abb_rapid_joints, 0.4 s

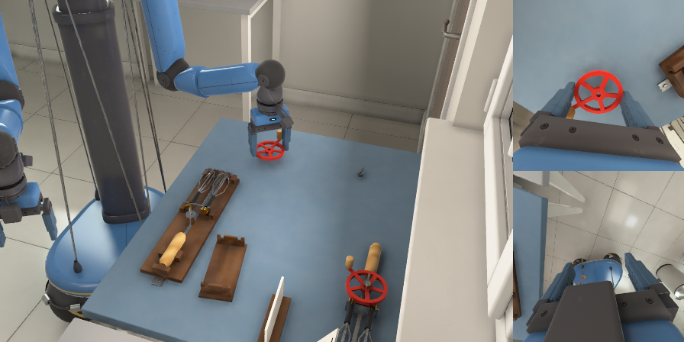R joints -11 29 80 0 -109 11, 588 -112 859, 0 0 -100, 0 -100 0, 94. L joints 49 -2 112 0 -110 137, 302 470 807, 0 0 -100, 11 -99 0, 83. Torso joints 652. Camera 1436 212 1631, -77 15 -61, 19 98 0
T_ROB_R: MoveAbsJ [-11.5,28.6,80.2,0.0,-108.8,11.5], vmax, fine, tool0;
T_ROB_R: g_MoveTo 94.0;
T_ROB_L: MoveAbsJ [48.8,-1.7,112.4,-0.1,-110.4,137.4], vmax, fine, tool0;
T_ROB_L: g_MoveTo 82.8;
Set_torso [652.1];

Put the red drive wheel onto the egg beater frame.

T_ROB_R: MoveAbsJ [-11.5,28.5,80.3,0.0,-108.8,11.5], vmax, fine, tool0;
T_ROB_L: MoveAbsJ [29.6,-0.6,116.1,0.0,-112.8,139.9], vmax, fine, tool0;
T_ROB_L: g_MoveTo 72.8;
